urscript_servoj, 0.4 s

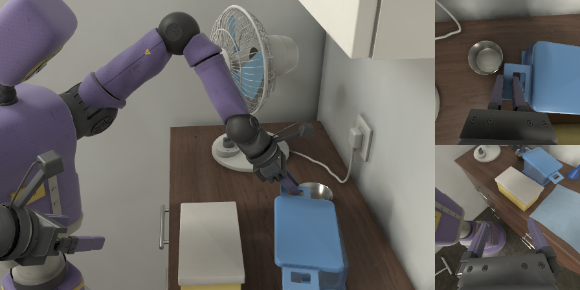R joints 67 46 -28 110 -64 87 -31, 333 -70 234, -4 82 -57, 100 6 1, 68. L joints -26 144 -12 107 -114 25 102, 408 395 95, 47 40 -78, 58 -81 -7, 15. Torso joints 322. Camera 832 -342 691, -56 65 -51, 76 65 -1
servoj([1.1740, 0.8049, -0.4967, 1.9260, -1.1194, 1.5187, -0.5411]) # right
rq_move(0) # right
servoj([-0.4554, 2.5051, -0.2087, 1.8609, -1.9981, 0.4374, 1.7844]) # left
rq_move(200) # left
set_torso([0.322])

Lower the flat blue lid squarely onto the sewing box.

servoj([-0.4543, 2.2913, -0.0897, 1.9555, -2.3954, 0.7414, 1.9866]) # left
rq_move(255) # left
